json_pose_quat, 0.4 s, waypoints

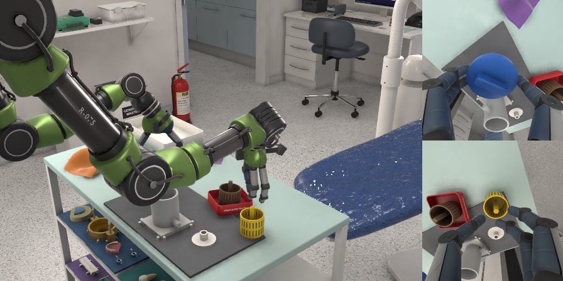R 644 -137 1000, 0 1 -100, -36 -93 -1, 26, tips 0 -21 146, 12 34 147, -12 11 146. L 566 187 1000, 0 0 -100, 78 -62 0, 78, tips 0 48 145, 12 -47 146, -12 -48 147. Base. Camera -122 -976 1665, 55 73 -42, 79 -61 -3
{"right": {"position": [0.644, -0.137, 1.000], "rotation": [0.005, -0.983, 0.183, -0.001], "gripper": 0.026, "thumb": [0.000, -0.021, 0.146], "index": [0.012, 0.034, 0.147], "middle": [-0.012, 0.011, 0.146]}, "left": {"position": [0.566, 0.187, 1.000], "rotation": [0.001, 0.901, 0.433, 0.001], "gripper": 0.078, "thumb": [0.000, 0.048, 0.145], "index": [0.012, -0.047, 0.146], "middle": [-0.012, -0.048, 0.147]}, "base": [0.000, 0.000, 0.000]}

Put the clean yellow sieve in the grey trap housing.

{"right": {"position": [0.641, -0.140, 0.992], "rotation": [0.000, -0.983, 0.184, -0.001], "gripper": 0.021, "thumb": [0.000, -0.017, 0.146], "index": [0.012, 0.024, 0.147], "middle": [-0.012, 0.016, 0.146]}, "left": {"position": [0.565, 0.187, 1.000], "gripper": 0.063, "thumb": [0.000, 0.030, 0.144], "index": [0.012, -0.033, 0.145], "middle": [-0.012, -0.032, 0.146]}}
